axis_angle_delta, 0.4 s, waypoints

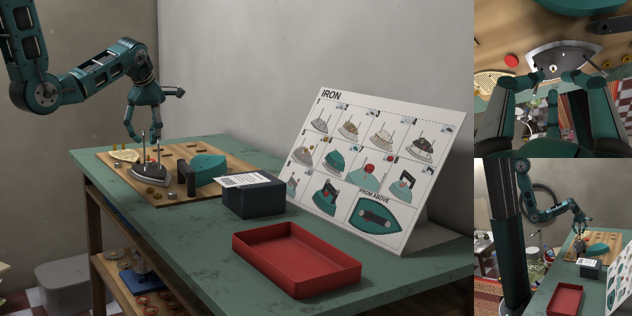R 380 219 117, 0 0 -100, -56 -83 0, 32, tips 0 -24 152, 21 12 152, -21 12 152. Base. Camera 238 -1181 440, 26 93 -26, 96 -27 1

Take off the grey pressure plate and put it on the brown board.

position: 0.0 -0.1 -5.1; gripper: 3.2; thumb: 0.0 0.0 0.0; index: 0.0 0.0 0.0; middle: 0.0 0.0 0.0
base: 0.0 0.0 0.0
